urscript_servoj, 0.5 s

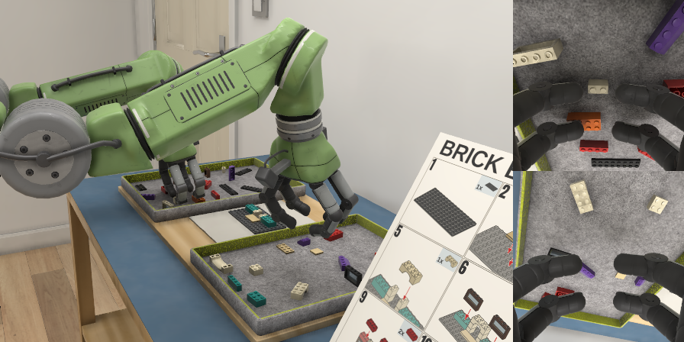R joints 9 -23 85 52 54 -128 -75, 524 -229 101, 22 11 -97, -42 91 0, 24, tips 18 -20 131, 18 20 130, -18 20 130, -18 -20 131. L joints -8 -39 87 56 36 -113 -46, 470 149 23, 18 -1 -98, 1 100 0, 24, tips 18 20 131, 18 -20 131, -18 -20 131, -18 20 131. Torso joints 670. Base. Camera 113 -865 425, 43 85 -31, 89 -45 1
servoj([0.1485, -0.4060, 1.4826, 0.9148, 0.9395, -2.2335, -1.3132]) # right
rq_move(207) # right
set_thumb([0.018, -0.020, 0.131]) # right
set_index([0.018, 0.020, 0.130]) # right
set_middle([-0.018, 0.020, 0.130]) # right
set_ring([-0.018, -0.020, 0.131]) # right
servoj([-0.1354, -0.6874, 1.5109, 0.9707, 0.6282, -1.9725, -0.8046]) # left
rq_move(206) # left
set_thumb([0.018, 0.020, 0.131]) # left
set_index([0.018, -0.020, 0.131]) # left
set_middle([-0.018, -0.020, 0.131]) # left
set_ring([-0.018, 0.020, 0.131]) # left
set_torso([0.670])
set_base([0.000, 0.000, 0.0000])

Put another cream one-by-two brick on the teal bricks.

servoj([0.1485, -0.4057, 1.4874, 0.9124, 0.9430, -2.2386, -1.3094]) # right
rq_move(206) # right
set_thumb([0.018, -0.020, 0.130]) # right
set_index([0.018, 0.020, 0.131]) # right
set_middle([-0.018, 0.020, 0.131]) # right
servoj([-0.1354, -0.6881, 1.5107, 0.9768, 0.6327, -1.9806, -0.8007]) # left
rq_move(236) # left
set_thumb([0.018, 0.012, 0.131]) # left
set_index([0.018, -0.011, 0.131]) # left
set_middle([-0.018, -0.011, 0.131]) # left
set_ring([-0.018, 0.011, 0.131]) # left
set_torso([0.669])
set_base([0.000, 0.000, -0.0001])
